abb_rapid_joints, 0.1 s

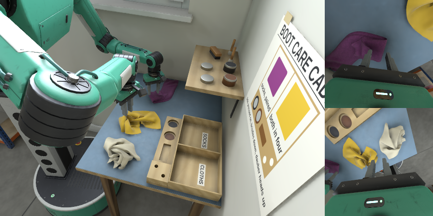R joints 77 39 -109 122 -114 74 119, 410 -135 195, 0 -1 -100, -50 -86 1, 22. L joints 14 22 -34 98 25 -96 -30, 492 194 54, 1 1 -100, -90 -44 -2, 42. Torso joints 840. Base. Camera 547 -704 731, 1 75 -66, 100 5 7
T_ROB_R: MoveAbsJ [76.8,38.5,-109.3,122.4,-114.4,73.8,119.5], vmax, fine, tool0;
T_ROB_R: g_MoveTo 21.9;
T_ROB_L: MoveAbsJ [13.8,22.3,-33.6,97.6,25.1,-96.1,-29.6], vmax, fine, tool0;
T_ROB_L: g_MoveTo 41.8;
Set_torso [840.0];
Set_base [0.0,0.0,0.0];

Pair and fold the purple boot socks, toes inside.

T_ROB_L: MoveAbsJ [13.3,22.1,-34.3,95.8,24.1,-93.7,-30.0], vmax, fine, tool0;
